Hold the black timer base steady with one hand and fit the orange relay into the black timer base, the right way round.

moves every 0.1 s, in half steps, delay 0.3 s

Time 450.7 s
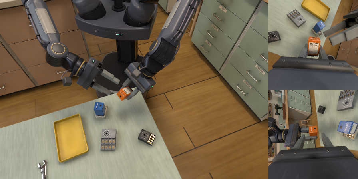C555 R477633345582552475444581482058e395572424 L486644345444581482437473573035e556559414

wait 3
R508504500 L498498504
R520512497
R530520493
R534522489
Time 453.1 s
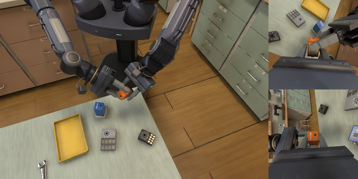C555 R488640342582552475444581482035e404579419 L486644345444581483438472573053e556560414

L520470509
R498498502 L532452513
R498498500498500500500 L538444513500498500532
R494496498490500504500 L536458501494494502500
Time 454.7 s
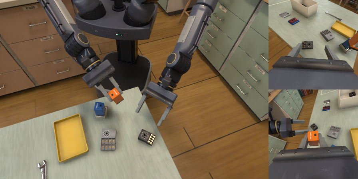C555 R479632333555555438419518444035e406562426 L509650317454556431415496553085e569575415

R496502500492500510500 L496510488490494500500
hold
L498500500
R498498502
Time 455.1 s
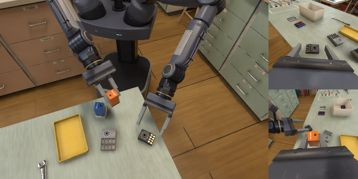C555 R477632332548554431418501443035e411559427 L509655311459547422411500546085e569585412

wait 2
L498506502500498500500
L496516500500496500500
L494526498500496500500
L496530496500496500500
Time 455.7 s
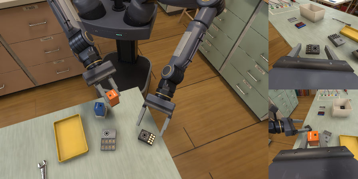C555 R477632332548554431418501443035e411559427 L509655311460547422411500546085e569586412

L498530496500496500500
L498526496
L496516498
L498508500
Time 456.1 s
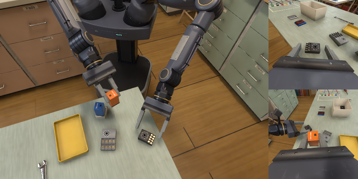C555 R477632332548554431418501443035e411559427 L508661310462547421410500543085e568590410

hold
hold
L500498502500500500460
L498498502500500500460
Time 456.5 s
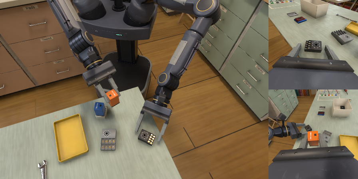C555 R477632332548554431418501443035e411559427 L508665309462547420410500543085e567593409

L498498502500500500460
hold
L500496502500500500460
L500496502500500500490
R502498502 L498496502500502500490
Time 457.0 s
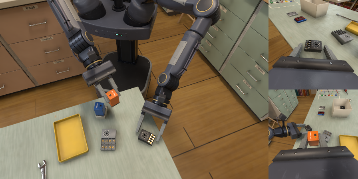C555 R477632332548554431418501443035e411559427 L508665309462547420410500543062e567593409

R514498495 L496496508500508500490
R531500485498498502500 L493498514500516500500
R551502474498496502500 L491498520500526500500
R563508468500496500500 L487496524500532500500
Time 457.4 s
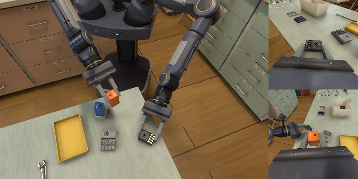C555 R478632331548554431418501443035e413559427 L508665309461547421410500544059e568594409

R573516463500496498500 L489496528500536500500
R573526463500496500500 L489496528500534500500
R563540468500494500500 L491498524498530500500
R547548478 L491498518498524502500
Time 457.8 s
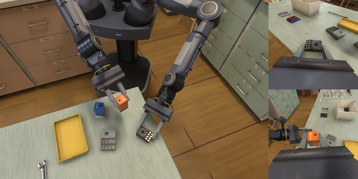C555 R489634325550555433420500441035e425567423 L506665313447548430421500561059e575605415

R529550485498496500500 L494498512500516502500
R514542495 L496498508500508500500
R502530498 L496500506
R500516502 L498504504
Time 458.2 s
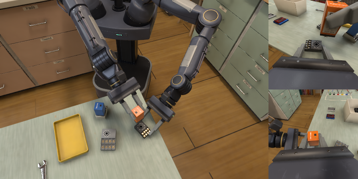C555 R502644318552555435422500438035e435583419 L504665317433547443435500576059e577613418

R500506502
R500502502500498500500 L498504502500500500500
hold
hold
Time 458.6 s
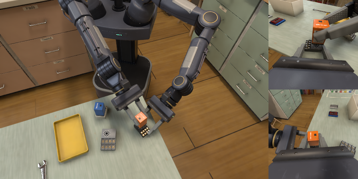C555 R503650317553555435422500437035e436587418 L504665318432547444436500577059e577614418

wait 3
R498498502
R498500502
R498502500
R498504502
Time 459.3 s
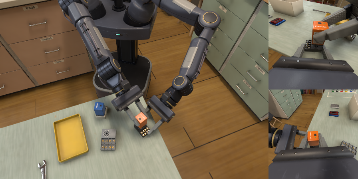C555 R504650317553555435423500436035e435588418 L504665318432547444437500577059e577614418

R498506502
R498506502
R498504502
hold
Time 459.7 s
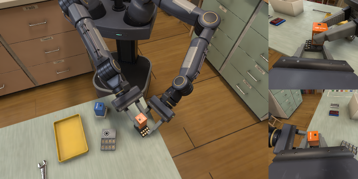C555 R503651317553555435423500437035e435589418 L504665318432547444437500577059e577614418

hold
R498510502
R498520502
R498532504502500502500
R498542504
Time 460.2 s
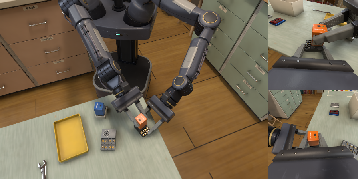C555 R503652317553555435423500437035e435590418 L504665318432547444436500577059e577614418

R498548504
R498552504504500504500
R498546504
R498546504
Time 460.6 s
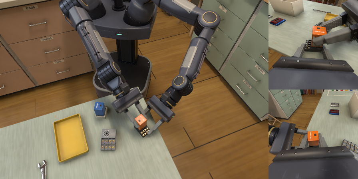C555 R503654317553554435423500437035e435593417 L504665318432547444436500577059e576614418

R498546504506498504500
R498544504
L500504504
hold
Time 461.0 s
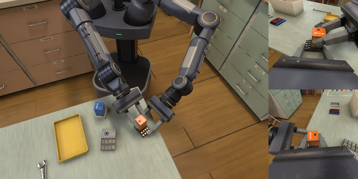C555 R503655317554554435423500437035e435594417 L504665318432547444436500577059e576614418

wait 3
R498522504504500504500 L500506504
R498504504502500502500 L498510504
R498496504
R498490504
L500510504
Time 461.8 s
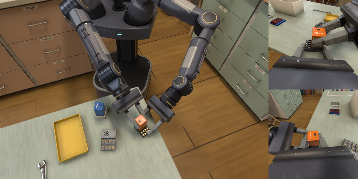C555 R503655317553554435423500437035e435593417 L504665318432547443436500577059e577614418

hold
hold
R498494504500498500513 L500506502500500498515
R498498504 L500502502
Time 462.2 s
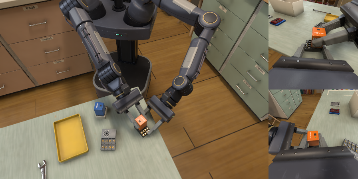C555 R504655317553554435422500437035e435592417 L504665318432546444436500577059e577614418

R498500504
R498498504 L498496502
R494490508 L504488508
R489480516 L511478514
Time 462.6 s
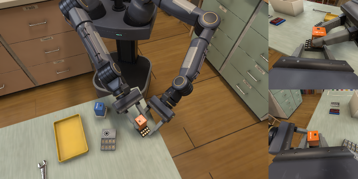C555 R503655317553554435423500436048e435592417 L504666318432547444436500577074e577614418

R481466523 L523466521
R477454529500500500517 L531454527500500500516
R473448533 L533450529
R473450533 L531450529
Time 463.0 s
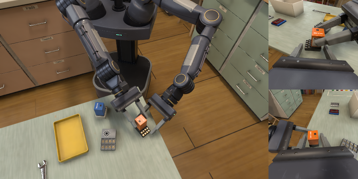C555 R501651320553554435423500436048e432586418 L507662320432547444436500577074e580610421

R475456529 L529454527
R479460525 L527458525
R485470519 L519468521500502500500
R489480514 L511478514
